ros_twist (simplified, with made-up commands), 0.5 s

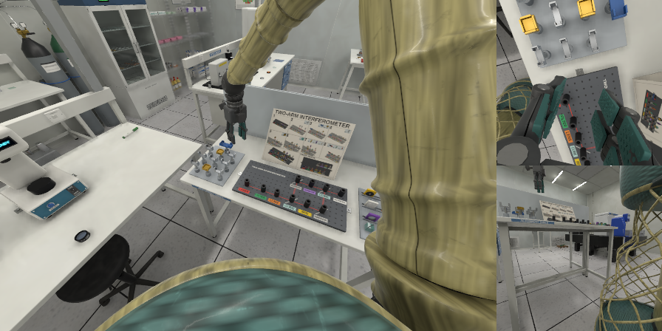R 763 -31 1114, -1 0 -100, 47 -88 0, 46. Base. Camera 131 -10 1557, 70 -8 -71, -12 -99 0

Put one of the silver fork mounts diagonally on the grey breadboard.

twist: {linear: {x: 0.117, y: 0.049, z: -0.132}, angular: {x: -0.02, y: -0.01, z: 0.70}}
gripper: {position: 0.046}
cmd_vel: {linear: {x: 0.000, y: 0.000}, angular: {z: 0.000}}
